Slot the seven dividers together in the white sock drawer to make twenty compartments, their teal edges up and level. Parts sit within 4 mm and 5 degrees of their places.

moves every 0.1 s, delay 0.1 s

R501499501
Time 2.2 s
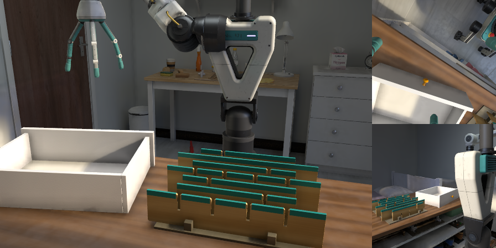C517 R428539525500600500597500476175t500404700i583548700m417548700e437450613

B504500500
B511500500
B516500500
B512500500
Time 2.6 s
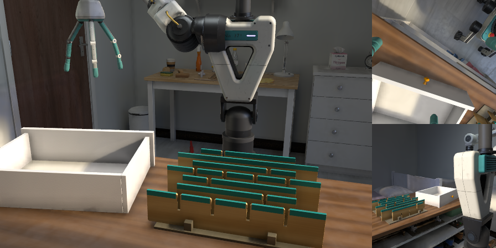C517 R427539520500600500597500476175t500404700i583548700m417548700e436450609

hold
hold
hold
hold
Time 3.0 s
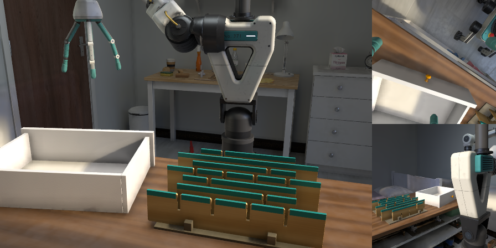C517 R427539521500600500597500476175t500404700i583548700m417548700e436450608

hold
hold
hold
R502500501499498499500
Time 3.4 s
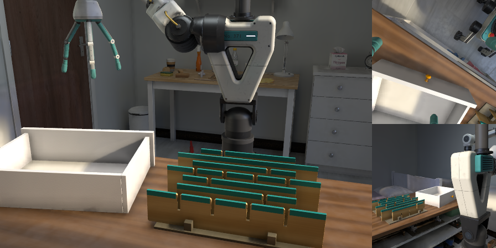C517 R427539520500600500597500476175t500404700i583548700m417548700e436450608

R502502500499497498500e490513505
R503503500498495497500
R503504499498494496500e481525507
R504505498497493495500e478529507
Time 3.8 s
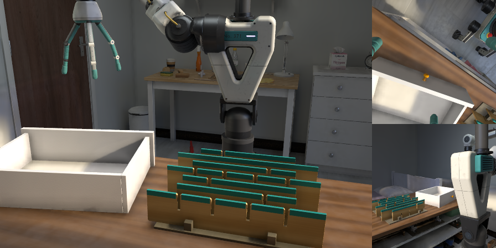C517 R428540520503600498598496481175t500404700i583548700m417548700e433454610

R505507496496491494500e475535507
R506508495496490493500e474538505
R508509493495488493500e472543503
R509510490495486493500e470547499
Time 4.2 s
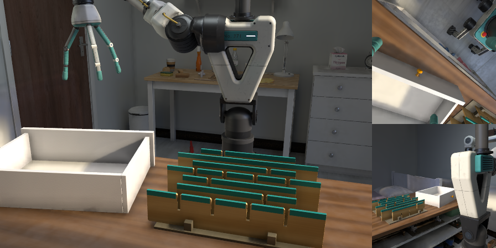C517 R430543518511599495599488492175t500404700i583548700m417548700e425466611

R511510488494484493500e469552495
R514511486494482493500e469554490
R516510482493480493500e470556485
R519509479493478493500e470558478
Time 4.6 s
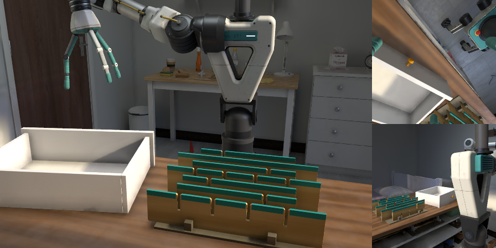C517 R434547514521597491597480512175t500404700i583548700m417548700e415483609

R522508476493476494500e471558471
R525506473492474495500e474556463
R528504470492473496500e477551456
R531501467491472497500e479548450
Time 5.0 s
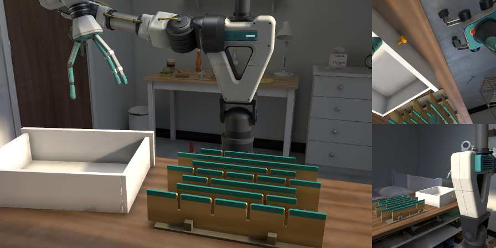C517 R442549505530595490588476541175t500404700i583548700m417548700e405502597

R534498466491471499500
R537495464491470500500
R539492464491469502500e492532433
R540490461491470502500e497526430
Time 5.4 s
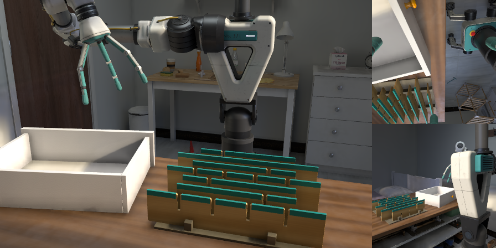C517 R453549494534594492569481570175t500404700i583548700m417548700e401516575

R541491458493474502500e502515429
R541494453495479502500e507512426
R543499449498484501500e512507426
R544502447500488502500e517503426
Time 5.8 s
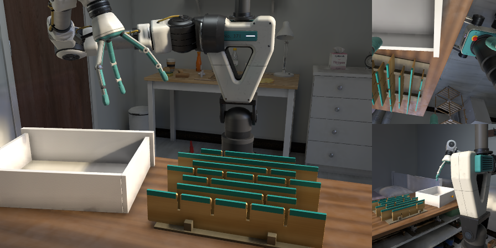C517 R466547479534594495548487587175t500404700i583548700m417548700e403521550

R546503448501490503500e521497429
R547502451501492505500e525492432
R547502454500492507500e529488435
R547501458500493508500e532484439
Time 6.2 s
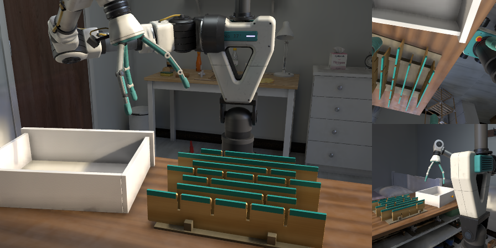C517 R481548463530595500539487591175t500404700i583548700m417548700e412519525

R546501463500493509500e533482445
R544500467500494510500e533479452
R542499471499494510500e534477457
R538499474498495510500e533479462
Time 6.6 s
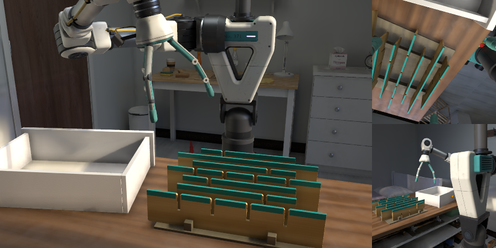C517 R494549451519598503533490594175t500404700i583548700m417548700e423512508

R535499478498495510500e532480467
R530499480498496510500e530480472
R527498484498497509500e527481477
R523498487498497508500e524484481
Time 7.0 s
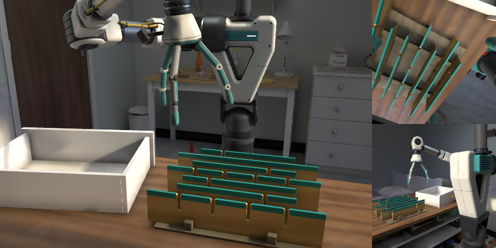C517 R504549444508600502529496596175t500404700i583548700m417548700e434505497

R519498490498498507500e520488485
R515498492498498506500e517489488
R511499494
R508498496499499503500
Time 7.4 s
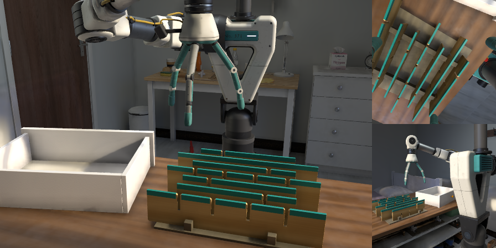C517 R509549441501600500527499596175t500404700i583548700m417548700e441501493

hold
R503499500
hold
hold
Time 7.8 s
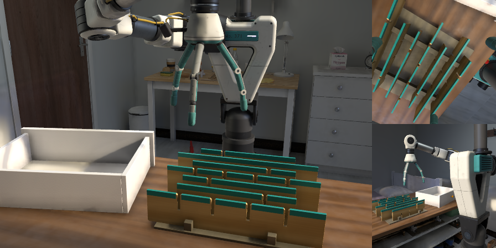C517 R509549440500600500527500596175t500404700i583548700m417548700e442500492

hold
hold
R502498502
hold
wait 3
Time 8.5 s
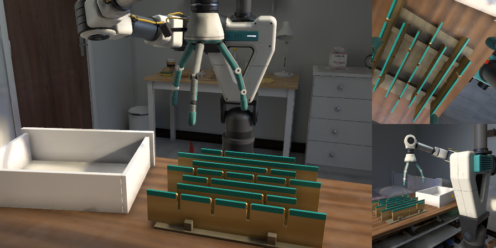C517 R510549440500600500527500596175t500404700i583548700m417548700e442500492

R507502498t500505500i496498500m504498500e503494499
R512505495t500510500i491495500m509495500e505492498
R517508492t500512500i490494500m510494500e509494495
R519511491t500511500i491494500m509494500e512499492
R521513491t500511500i491495500m509495500
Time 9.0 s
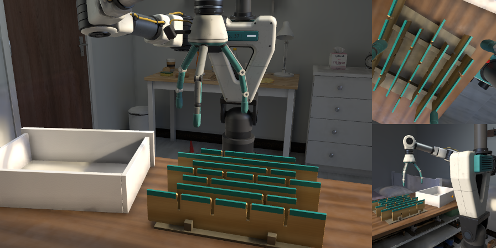C517 R513551439500600500527500596156t500416700i573542700m427542700e445498490

R521514491t500511500i490495500m510495500
R521514491t500511500i490495500m510495500
R520515491t500511500i491494500m509494500
R519515491t500511500i491494500m509494500
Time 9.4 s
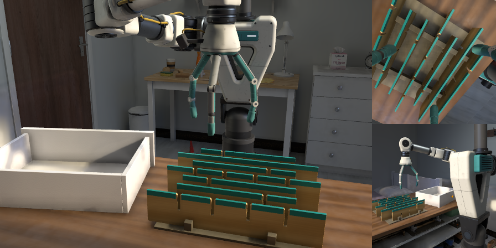C517 R519555435500600500527500596127t500431700i561535700m439535700e450500487

R518516491t500511500i490494500m510494500
R518517492t500511500i490495500m510495500
R517519493t500511500i490495500m510495500
R515520494t500511500i490494500m510494500
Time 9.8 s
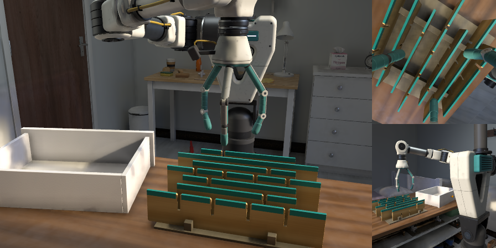C517 R525561432500600500527500596098t500445700i549528700m451528700e455502484

R513521495t500512500i490494500m510494500
R510523495t500512500i490494500m510494500
R509524497t500512500i490494500m510494500
R506523498t500512500i489494500m511494500
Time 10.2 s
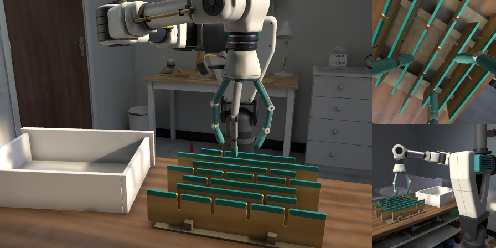C517 R529568430500600500527500596069t500461700i536521700m464521700e458506482

R504519499t500513500i489494500m511494500
R502513500t500513500i489494500m511494500
Rt500513500i489494500m511494500
Rt500506500i490494500m510494500
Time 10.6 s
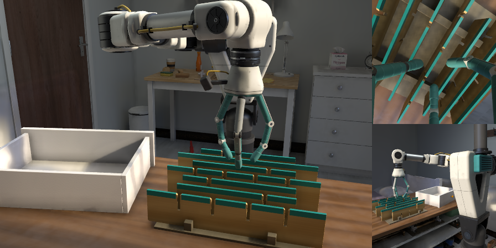C517 R530575430500600500527500596036t500478700i522513700m478513700e458509482

Rt500504500i495497500m505497500
Rt500504499i496498499m504498499
R501499501t500502500i499499500m501499500
R501501501i499499500m501499500
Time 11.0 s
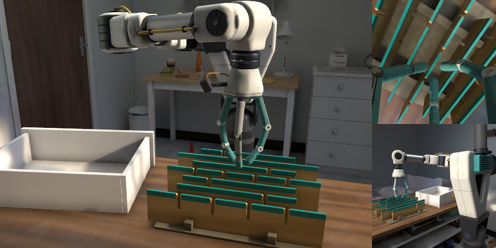C517 R530575430500600500527500596019t500485699i514508699m486508699e458509482

R501504501t500499500
R501510501
R502515502
R502518502
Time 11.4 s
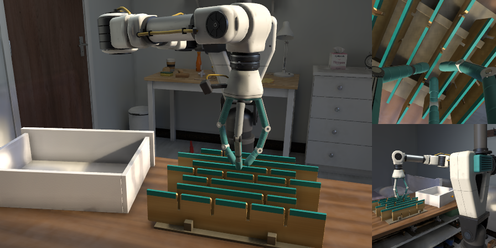C517 R530577430500600500527500596019t500484699i514508700m486508700e458510482

R502518501
R501516501
R501513501
R501509501
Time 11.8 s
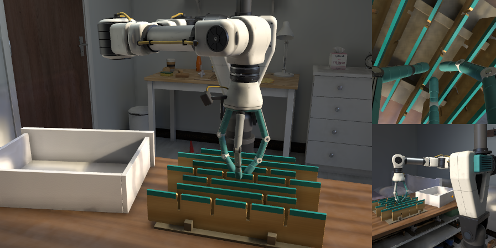C517 R530583430500600500527500596019t500484699i514508700m486508700e458513482

hold
hold
hold
hold
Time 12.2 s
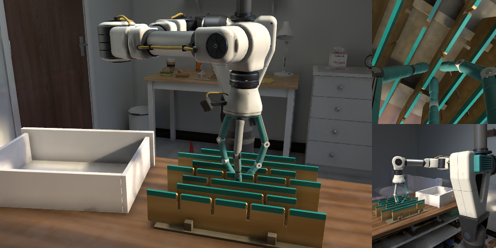C517 R530585430500600500527500596019t500484699i514508700m486508700e458514482

Rt500505500i495497500m505497500
hold
Rt500505500i495497500m505497500
Rt500505500i495497500m505497500
Rt500500501i495497500m505497500
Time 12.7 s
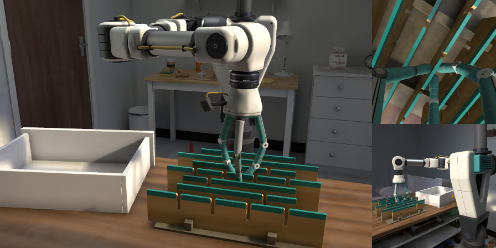C517 R530585430500600500527500596007t500490700i508505700m492505700e458514482

Rt500499500i500500499m505497500
Rt500503499i498498499m502498499
Rt500514495i486491494m513492493
Rt500524490i474484487m525485486
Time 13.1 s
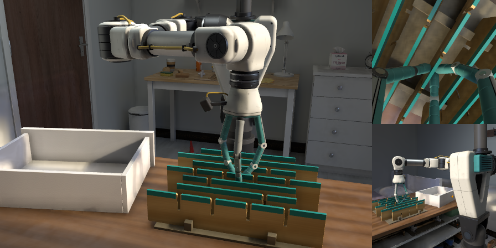C517 R530585430500600500527500596002t500490700i505504699m495504699e458514482

Rt500529486i467480481m532480480
R502495501t500528487
R502487501t500527488m531480481
R502473501
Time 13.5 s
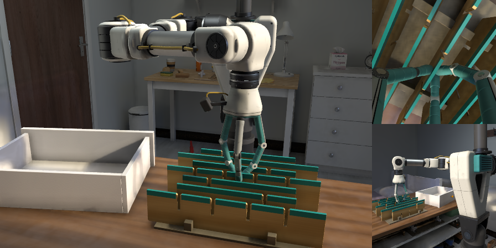C517 R530584430500600500527500596000t500492698i504504699m497504699e458514482

R501456501
R499442502
R494433503
R483436508
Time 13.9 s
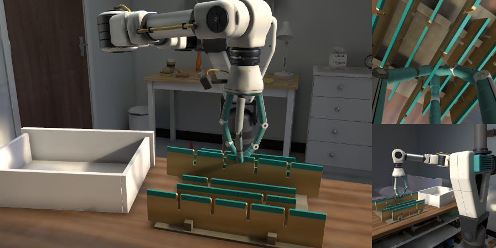C517 R529568430500600500527500596000t500492698i504504699m497504699e458506482

R466446515
R450461522
R439475526
R434486529
